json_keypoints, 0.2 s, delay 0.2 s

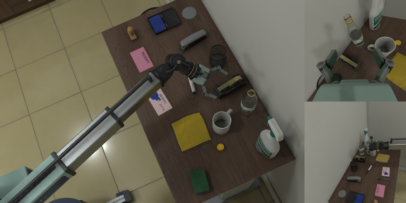R 1043 172 195, 63 -56 -54, -76 -60 -27, 96. Camera 695 -392 1668, 4 39 -92, 91 -39 -13
{"arm": {"points": [966.6, 238.9, 259.2, 1086.4, 206.4, 210.5, 998.7, 137.2, 179.2]}}

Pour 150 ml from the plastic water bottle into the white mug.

{"arm": {"points": [975.6, 231.5, 228.1, 1094.8, 202.4, 176.1, 1015.3, 118.2, 170.3]}}
